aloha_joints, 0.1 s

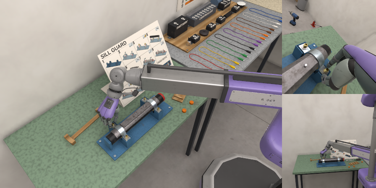R joints -29 87 291 37 -77 -78, 687 480 78, 0 1 -100, -20 98 1, 7, tips 16 29 122, 15 66 123, 6 36 87, -9 32 78, -18 32 70. Torso joints 668. Base. Camera 199 811 929, 45 -48 -75, -75 -66 -2
[-0.503, 1.521, 0.291, 0.640, -1.352, -1.362, 0.08, 0.016, 0.029, 0.122, 0.015, 0.066, 0.123, 0.006, 0.036, 0.087, -0.009, 0.032, 0.078, -0.018, 0.032, 0.070, 0.668, 0.000, 0.000, 0.000]

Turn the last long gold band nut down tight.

[-0.503, 1.521, 0.291, 0.640, -1.354, -1.361, 0.07, 0.015, 0.031, 0.122, 0.016, 0.064, 0.123, 0.006, 0.036, 0.086, -0.009, 0.031, 0.078, -0.018, 0.033, 0.071, 0.668, 0.000, 0.000, 0.000]
